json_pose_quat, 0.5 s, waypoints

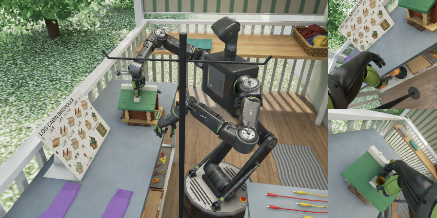R 488 -228 201, 0 1 -100, -32 -95 0, 31, tips 15 23 124, 24 69 125, 6 70 125, -10 41 65, -21 39 59. L 463 133 131, 3 3 -100, -84 55 -1, 37, tips 15 -21 124, 24 -73 125, 7 -73 125, -10 -40 66, -21 -39 60. Base. Camera 881 1113 942, -33 -78 -53, -92 40 -3
{"right": {"position": [0.488, -0.228, 0.201], "rotation": [0.003, -0.986, 0.165, 0.002], "gripper": 0.031, "thumb": [0.015, 0.023, 0.124], "index": [0.024, 0.069, 0.125], "middle": [0.006, 0.070, 0.125], "ring": [-0.010, 0.041, 0.065], "little": [-0.021, 0.039, 0.059]}, "left": {"position": [0.463, 0.133, 0.131], "rotation": [0.017, -0.477, 0.879, 0.005], "gripper": 0.037, "thumb": [0.015, -0.021, 0.124], "index": [0.024, -0.073, 0.125], "middle": [0.007, -0.073, 0.125], "ring": [-0.010, -0.040, 0.066], "little": [-0.021, -0.039, 0.060]}, "base": [0.000, 0.000, 0.000]}

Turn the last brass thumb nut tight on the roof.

{"right": {"position": [0.487, -0.227, 0.207], "rotation": [0.007, -0.917, -0.398, 0.004], "index": [0.024, 0.070, 0.125], "ring": [-0.010, 0.040, 0.066], "little": [-0.021, 0.040, 0.059]}, "left": {"rotation": [0.018, -0.477, 0.879, 0.006], "ring": [-0.010, -0.040, 0.065]}}
